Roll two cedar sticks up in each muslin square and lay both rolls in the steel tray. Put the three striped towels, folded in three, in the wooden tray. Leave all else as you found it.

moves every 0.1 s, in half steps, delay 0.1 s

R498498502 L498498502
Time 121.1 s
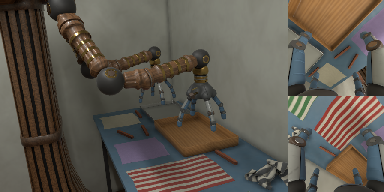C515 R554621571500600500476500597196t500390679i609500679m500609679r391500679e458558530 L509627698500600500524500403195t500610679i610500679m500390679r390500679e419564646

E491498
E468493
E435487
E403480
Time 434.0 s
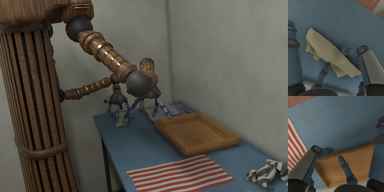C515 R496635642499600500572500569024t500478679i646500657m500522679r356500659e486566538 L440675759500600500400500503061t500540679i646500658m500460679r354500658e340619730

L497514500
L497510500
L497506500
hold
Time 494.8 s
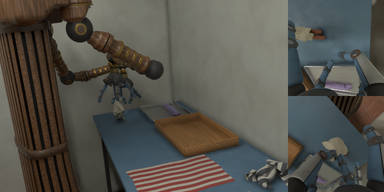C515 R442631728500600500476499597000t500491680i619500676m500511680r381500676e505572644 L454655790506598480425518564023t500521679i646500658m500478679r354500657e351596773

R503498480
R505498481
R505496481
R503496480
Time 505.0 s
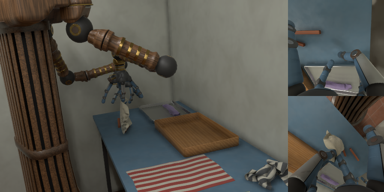C515 R456620686499600500476499597000t500491680i619500676m500511680r381500676e518561604 L454655790505598480425517564023t500521679i646500658m500478679r354500657e351597773

R507490482 L498498499
R507490482
R507490482
R505490484
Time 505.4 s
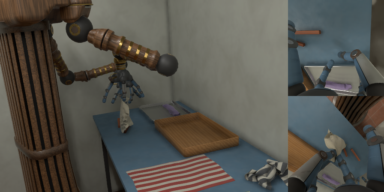C515 R458618683499600500476499597000t500491680i619500676m500511680r381500676e519559599 L454655790505598480425517564023t500521679i646500658m500478679r354500657e351596773

R507492485
R507492485
R505490484
R507490482
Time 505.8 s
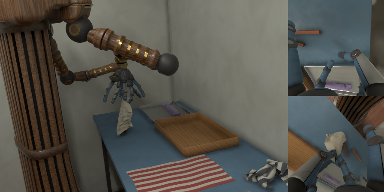C515 R459617679499600500476500597000t500491680i619500676m500511680r381500676e519558595 L454655790505598480425517564023t500521679i646500658m500478679r354500657e351596773

R507490482
R505490484
R505490484
R505490484
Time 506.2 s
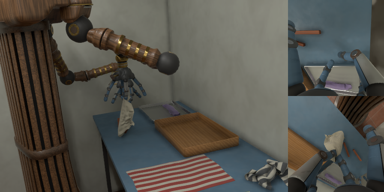C515 R461614675499600500476500597000t500491680i619500676m500511680r381500676e520556590 L454655790505598480425517564023t500521679i646500658m500478679r354500657e351596773

R505490484
R505490484
R504492488
R502494491
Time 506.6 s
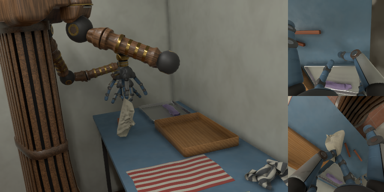C515 R463613673500600500476500597000t500491680i619500676m500511680r381500676e520554586 L454655790505598480425517564023t500521679i646500658m500478679r354500657e351596773

hold
hold
R498500499
hold
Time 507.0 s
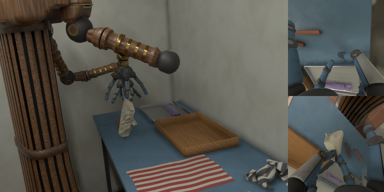C515 R463612672499600500476500597000t500491680i619500676m500511680r381500676e519554586 L454655790505598480425517564023t500521679i646500658m500478679r354500657e351596773

hold
hold
hold
R496498499
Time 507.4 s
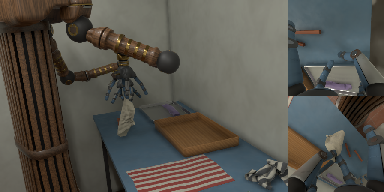C515 R463612672499600500476500597000t500491680i619500676m500511680r381500676e520554586 L454655790505598480425517564023t500521679i646500658m500478679r354500657e351596773

hold
hold
hold
hold
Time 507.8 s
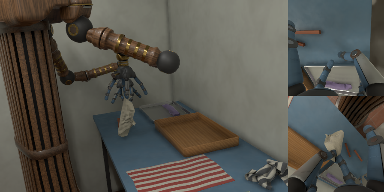C515 R463612672499600500476500597000t500491680i619500676m500511680r381500676e520554586 L454655790505598480425517564023t500521679i646500658m500478679r354500657e351596773

hold
hold
hold
hold
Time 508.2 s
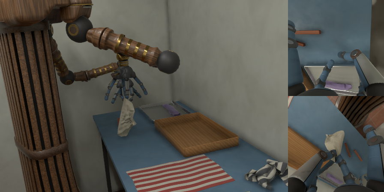C515 R463612672499600500476500597000t500491680i619500676m500511680r381500676e520554586 L454655790505598480425517564023t500521679i646500658m500478679r354500657e351596773

hold
hold
hold
hold
hold
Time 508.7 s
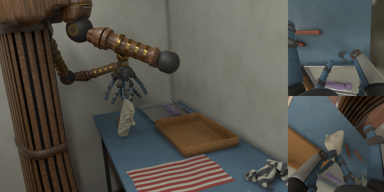C515 R463612672499600500476500597000t500491680i619500676m500511680r381500676e520554586 L454655790505598480425517564023t500521679i646500658m500478679r354500657e351596773

hold
hold
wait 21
R503498493 L494500488502494501500t500502500m500498500
R512494489 L490500474503486503500t500506500m500494500
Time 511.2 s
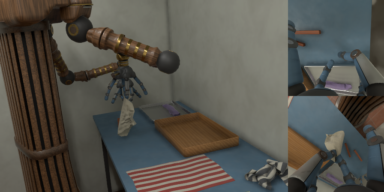C515 R463612672499600500476500597000t500491680i619500676m500511680r381500676e519554585 L454655790505598480425517564023t500521679i646500658m500478679r354500657e350597772

R519490482 L486500460505480504500t500506500
R523488478 L485500452505476507500
R527488476 L483502448507474508500
R529488477 L483502448508472506500e492524463
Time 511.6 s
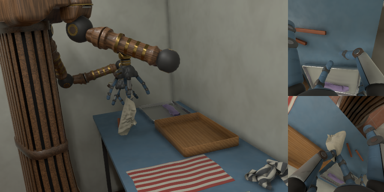C515 R467610668499600500475500597000t500491680i619500676m500511680r381500676e519550577 L451655781505599484415512551035t500528679i646500658m500473679r354500657e347604764

R528490478 L483502448508472506500e494524462
R528490478 L483504448505472507500e497526459
R526492477 L481508447505474507500
R526492477 L480512448506476505500
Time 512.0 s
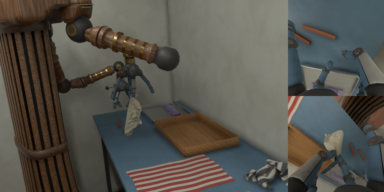C515 R474608663499600500476499597000t500491680i619500676m500511680r381500676e517546568 L447656769504599491405506530036t500528679i646500658m500473679r354500657e345610753

R526492477 L480516448505478504500
R525494479 L480518448505478504500
R523496480 L479520450505478504500
R525496479 L477522448505478504500
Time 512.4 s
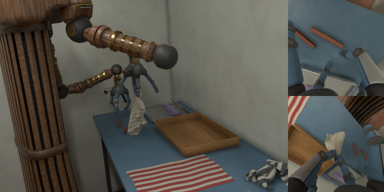C515 R481607658499600500476500597000t500491680i619500676m500511680r381500676e514543559 L444660758503600495401503513036t500528679i646500658m500473679r354500657e342616738

R525496479 L477522448505480504500
R523496480e491478473 L480520451505480504500
R520496485e493482479 L483516461505482504500
R513498490 L487510472502488501500
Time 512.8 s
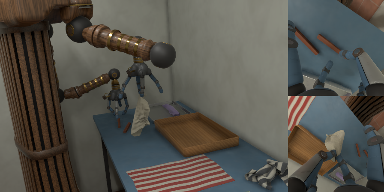C515 R487606654499600500476500597000t500491680i619500676m500511680r381500676e511539552 L440665747501600499400501496036t500528679i646500658m500473679r354500657e338619730

L491506485
R498498499 L495502496499500502500
hold
hold
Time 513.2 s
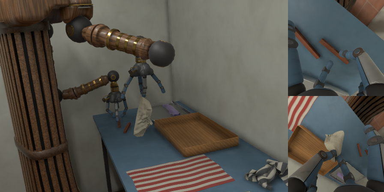C515 R488606653499600500476500597000t500491680i619500676m500511680r381500676e511539551 L438666744500600500400500493036t500528679i646500658m500473679r354500657e337619730

hold
hold
R496498502 L496500502
L495500503
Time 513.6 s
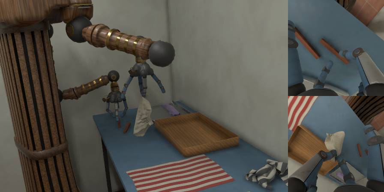C515 R488606653499600500476500597000t500491680i619500676m500511680r381500676e511539551 L438666744500600500400500493036t500528679i646500658m500473679r354500657e337619730

R496498502
hold
hold
hold
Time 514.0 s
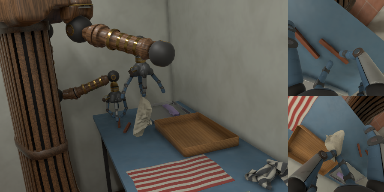C515 R488606653499600500476500597000t500491680i619500676m500511680r381500676e511539551 L438666745500600500400500493036t500528679i646500658m500473679r354500657e337618730

hold
hold
hold
hold
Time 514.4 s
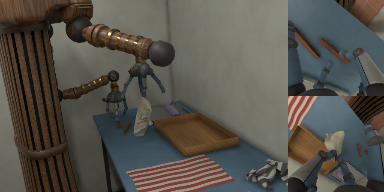C515 R488606653499600500476500597000t500491680i619500676m500511680r381500676e511539551 L438666745500600500400500493036t500528679i646500658m500473679r354500657e337618730

hold
hold
hold
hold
